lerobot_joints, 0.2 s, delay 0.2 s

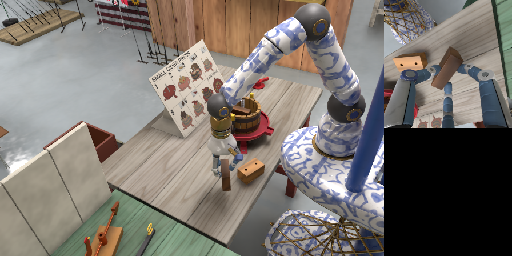R joints -48 23 8 111 -4 48 17, 299 343 129, -2 -1 -100, 75 66 -2, 38, tips 0 -25 147, 24 15 147, -24 14 146. Torso joints 520. Base. Camera -172 945 914, 55 -55 -62, -75 -66 -8
{"j1.pos": -48.2, "j2.pos": 22.9, "j3.pos": 8.0, "j4.pos": 110.7, "j5.pos": -3.6, "j6.pos": 48.0, "j7.pos": 17.0, "grip.pos": 27, "thumb_x.pos": 0.0, "thumb_y.pos": -25.2, "thumb_z.pos": 146.5, "index_x.pos": 23.9, "index_y.pos": 14.5, "index_z.pos": 146.9, "middle_x.pos": -24.3, "middle_y.pos": 14.4, "middle_z.pos": 146.4, "t1.pos": 520.0, "forward.pos": 0.0, "left.pos": 0.0, "turn_left.pos": 0.0}

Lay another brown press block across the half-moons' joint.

{"j1.pos": -37.1, "j2.pos": 13.8, "j3.pos": 8.6, "j4.pos": 112.5, "j5.pos": -2.6, "j6.pos": 55.5, "j7.pos": -6.4, "grip.pos": 17, "thumb_x.pos": 0.0, "thumb_y.pos": -18.0, "thumb_z.pos": 144.1, "index_x.pos": 21.8, "index_y.pos": 8.7, "index_z.pos": 145.6, "middle_x.pos": -22.5, "middle_y.pos": 9.0, "middle_z.pos": 145.3, "t1.pos": 520.0, "forward.pos": -0.1, "left.pos": 0.2, "turn_left.pos": 0.0}
